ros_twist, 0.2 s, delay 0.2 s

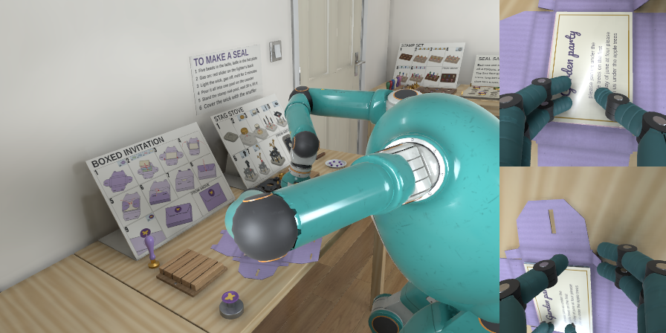R 375 -1 38, 22 0 -98, -97 -12 -22, 29, tips 0 -24 145, 12 23 146, -12 22 146. L 409 141 26, 17 -54 -82, -98 -16 -10, 23, tips 0 21 145, 12 -20 146, -12 -18 146. Base. Camera 65 953 607, 38 -85 -37, -92 -38 -7

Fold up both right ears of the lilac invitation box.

right_twist: {linear: {x: 0.025, y: 0.004, z: 0.006}, angular: {x: 0.00, y: 0.00, z: 0.00}}
right_gripper: {position: 0.027}
right_thumb: {thumb_x: 0.000, thumb_y: 0.000, thumb_z: 0.000}
right_index: {index_x: 0.000, index_y: 0.000, index_z: 0.000}
right_middle: {middle_x: 0.000, middle_y: 0.035, middle_z: 0.008}
left_twist: {linear: {x: 0.000, y: 0.000, z: 0.000}, angular: {x: 0.00, y: 0.00, z: 0.00}}
left_gripper: {position: 0.030}
left_thumb: {thumb_x: 0.000, thumb_y: 0.000, thumb_z: 0.000}
left_index: {index_x: 0.000, index_y: 0.000, index_z: 0.000}
left_middle: {middle_x: 0.000, middle_y: -0.008, middle_z: 0.000}
cmd_vel: {linear: {x: 0.000, y: 0.000}, angular: {z: 0.00}}
